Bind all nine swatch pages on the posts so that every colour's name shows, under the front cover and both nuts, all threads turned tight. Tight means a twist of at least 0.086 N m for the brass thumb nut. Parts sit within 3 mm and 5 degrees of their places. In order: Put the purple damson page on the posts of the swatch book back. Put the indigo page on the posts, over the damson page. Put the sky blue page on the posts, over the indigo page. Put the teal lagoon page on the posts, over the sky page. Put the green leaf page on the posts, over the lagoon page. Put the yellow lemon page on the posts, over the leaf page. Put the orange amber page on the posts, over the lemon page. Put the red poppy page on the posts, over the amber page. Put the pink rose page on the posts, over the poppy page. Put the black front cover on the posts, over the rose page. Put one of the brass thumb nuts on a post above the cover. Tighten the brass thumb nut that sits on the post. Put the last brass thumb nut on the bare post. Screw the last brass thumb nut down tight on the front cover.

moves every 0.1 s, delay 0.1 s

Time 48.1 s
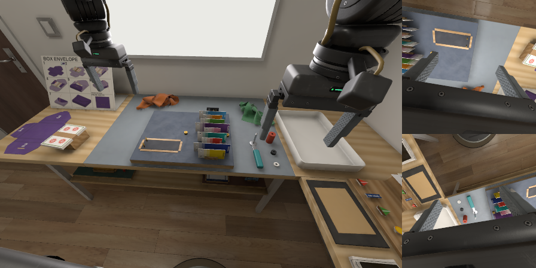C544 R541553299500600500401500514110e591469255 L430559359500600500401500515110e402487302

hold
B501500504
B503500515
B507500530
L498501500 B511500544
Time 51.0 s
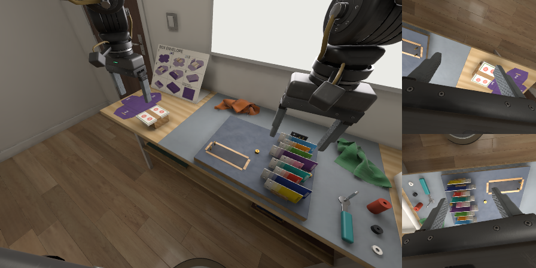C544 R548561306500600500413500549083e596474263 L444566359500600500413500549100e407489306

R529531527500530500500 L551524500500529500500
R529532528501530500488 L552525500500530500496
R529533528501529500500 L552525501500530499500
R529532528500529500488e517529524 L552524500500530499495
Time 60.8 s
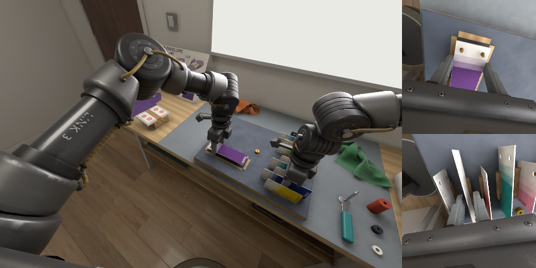C544 R569624315499600500555500584018e618525293 L514626359500600500555500584058e465530327

hold
hold
L500502500
L500504500
L501505500
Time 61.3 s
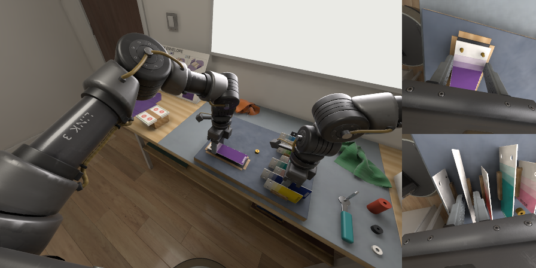C544 R569624315499600500555500584018e618526293 L514626359500600500555500584058e465530327

L501504500e501508502
L500503500e500507502
Le500504501
hold
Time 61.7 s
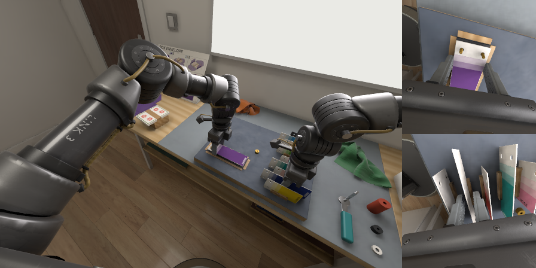C544 R569624315499600500555500584018e618526293 L514628359500600500555500584058e465533328

hold
L500502500
L500505500
L500505500
R500500500500500499482 L500502499500500500514
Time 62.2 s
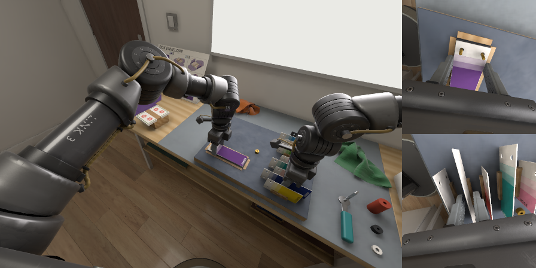C544 R569624315499600500555500584018e618526293 L514629359500600500555500584058e465533328

hold
R500500500500500500500
hold
R499498500 L500499500
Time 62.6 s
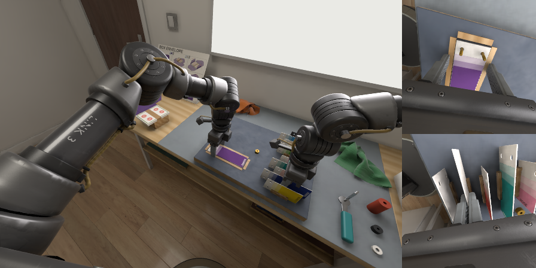C544 R569624315500600500555500584001e618526293 L514630359500600500555500584072e465534328

R499492500 L500493500
R500482500 L500484500500501500500
R500466501 L504470496503502498500
R498454501498501502500 L511461491506504495500
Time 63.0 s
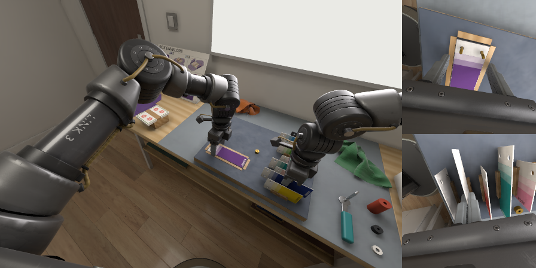C544 R569621315500600500555500584001e618524292 L514627358500600500555500584072e465532328

R493458504494504506500e501477487 L520463483511506490500
R488470508489507511500e500489494 L527469477515509485500
R485484513484509515500 L533472473517511482500
R483491517481510518500 L535471472518512481500
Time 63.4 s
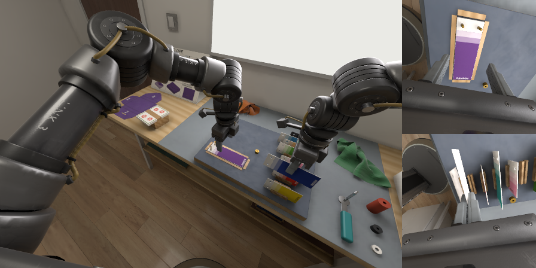C544 R566605317492599492559511580001e619515288 L522613353513598514560480577072e457521328

R482494517480511519500 L536471471519512482500
R481494516480511519500 L535471471519511482500e499486494
R481493516480511519500 L534474473517510483500
R483493515482510517500 L531482480514509485500
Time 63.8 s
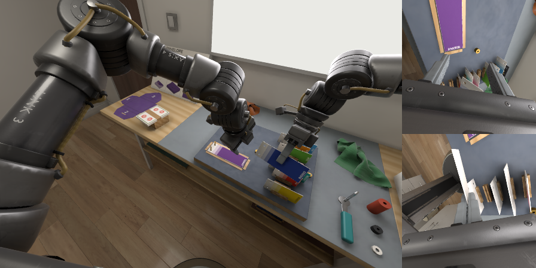C544 R559602323464588469562547563001e618523292 L536601341541584535562446557072e453514325

R486494513486508514500 L524495491509506491500
R491497509491506509500 L516506501504502496500
R496498505495503505500 L508507504
hold
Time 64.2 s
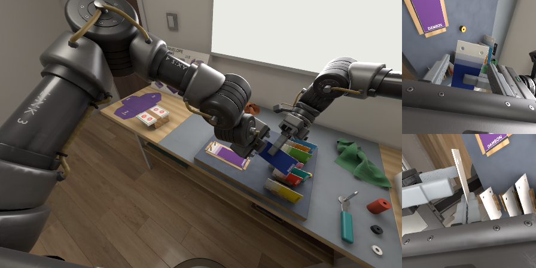C544 R553599328444571458556570543001e615530297 L546597336556572542558431543072e457516325

hold
R499500499
hold
L501502501
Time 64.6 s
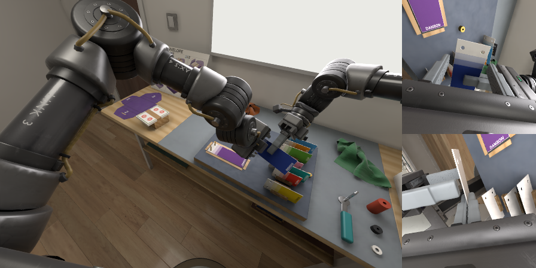C544 R553599329442569457556572542001e614531298 L547598337556572542557430543072e457517326

L503503503
L503503503500500500482
hold
hold
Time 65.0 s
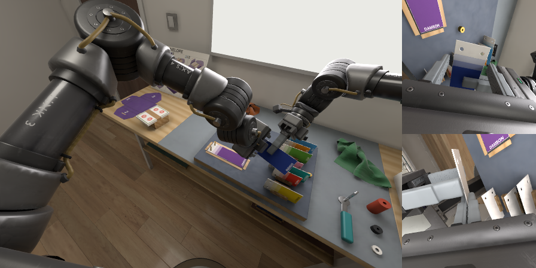C544 R553599329442569457556572542001e614531298 L548599338556572542557430543066e457518326

hold
R500500500500500500517 L500500500
hold
hold
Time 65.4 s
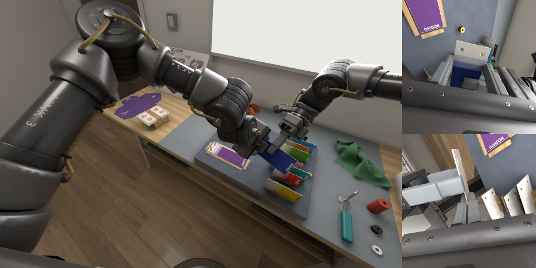C544 R553599329442570457556572542001e614531298 L548599338556572542558430543058e457518326

hold
R502497501
R507491505
R516486511502499498500 L497501502499500501500
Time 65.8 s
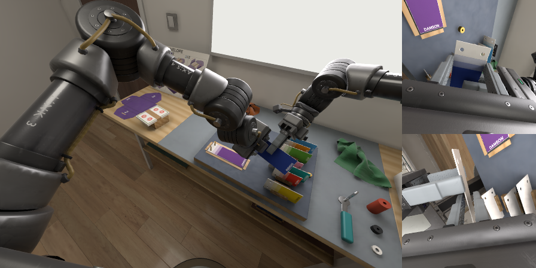C544 R553599329442569457556572542018e614531298 L548599338556572542557430543058e457518326

R527483519504498496500 L491504505496498504500
R536490526509495492500 L482510512492495508500
R544504530515492486500 L472515519487492513500e495497500
R549515533519489482500 L465519523483490516500e495499501
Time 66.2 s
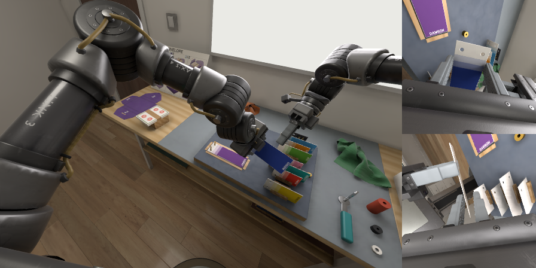C544 R563594337447575460558566548018e607521299 L544601340550577539560436548058e456518326

R551519534520488480500e483495507 L462520524481489517500e498502501
R551519534520488480500e492504506 L461521524481489518500
R551519535520489480500e502509503 L460521525481489519500
R548520533519489481500e509513501 L462520522482489518500
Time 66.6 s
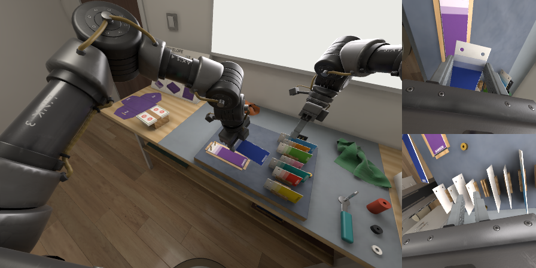C544 R584600350474594477562534571018e600518302 L529609350525594523562466570058e455519327

R543523529517490483500e514518500 L465521520484490517500
R531525521513493488500e514518500 L475521514488492512500
R517523512507497493500e511516499 L487520508494496506500
R505517504503499497500 L495515502498499502500
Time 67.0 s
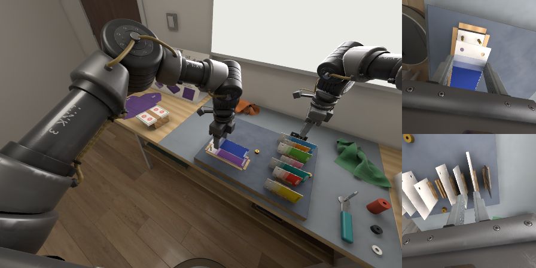C544 R600609362497600497556504583018e604524302 L515618358502600502556497583058e463526327

R500509500 L499507500
L500502499500500500500
hold
hold
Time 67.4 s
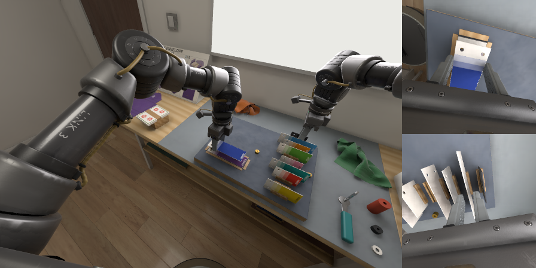C544 R602613363500600500555500584018e605527302 L514622359500600500555500584058e464529327

R500505500 L499503500
R500511500 L499507500
R500519499 L499510500
R500523499e506519502 L500511501
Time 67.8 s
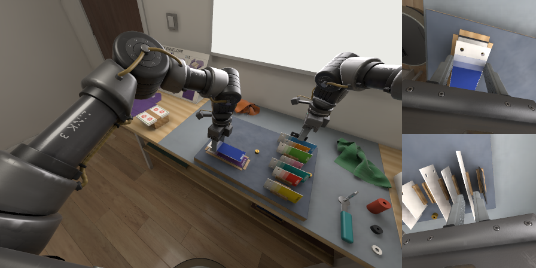C544 R602615363500600500555500584018e606528303 L514623359500600500555500584058e464530328

R500521499e505518502 L500511500
R500516500e502513502 L500509500
R499508500 L500505500
hold
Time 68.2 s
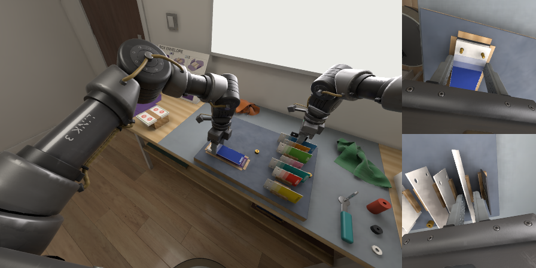C544 R602624363500600500555500584018e607535303 L514628359500600500555500584058e464533328

hold
hold
hold
L500502500
